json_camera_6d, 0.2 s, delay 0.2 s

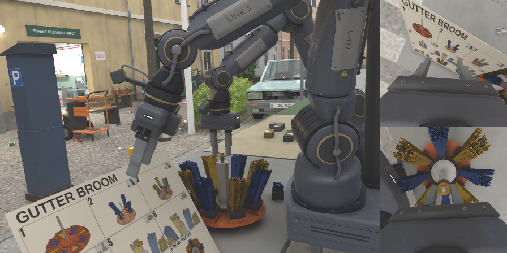R 97 77 979, 6 98 18, -85 -4 52, 33. L -95 71 606, -33 91 23, 16 -19 97, 66. Base. Camera 473, -6 -98 -18
{"right": {"position": [0.097, 0.077, 0.979], "rotation": [-0.516, 0.185, -0.836, -0.854, -0.039, 0.519], "gripper": 0.033}, "left": {"position": [-0.095, 0.071, 0.606], "rotation": [-0.929, -0.360, 0.087, 0.163, -0.185, 0.969], "gripper": 0.066}, "base": [0.000, 0.000, 0.000]}

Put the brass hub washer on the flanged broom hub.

{"right": {"position": [0.098, 0.098, 0.983], "rotation": [-0.516, 0.184, -0.836, -0.854, -0.039, 0.519], "gripper": 0.016}, "left": {"position": [-0.095, 0.071, 0.606], "rotation": [-0.929, -0.360, 0.088, 0.163, -0.185, 0.969], "gripper": 0.066}, "base": [0.000, 0.000, 0.000]}
